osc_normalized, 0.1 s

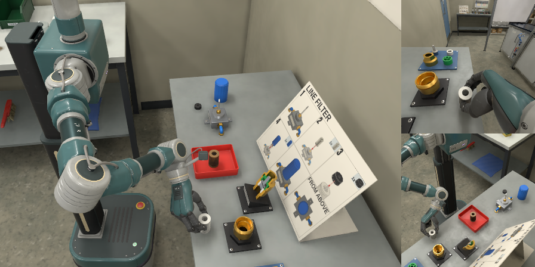R 443 -392 45, 54 -13 -83, -22 -97 0, 30, tips 15 25 124, 23 71 126, 6 70 125, -10 40 65, -21 39 58. Base. Camera 425 -958 968, 1 71 -70, 100 0 1

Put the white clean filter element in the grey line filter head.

[0.000, 0.000, 0.000, 0.000, 0.000, 0.000, 0.71, 0.000, 0.000, 0.000, 0.000, 0.000, 0.000, 0.000, 0.000, 0.000, 0.000, 0.000, -0.011, 0.004, 0.000, -0.008, 0.000, 0.000, 0.000]
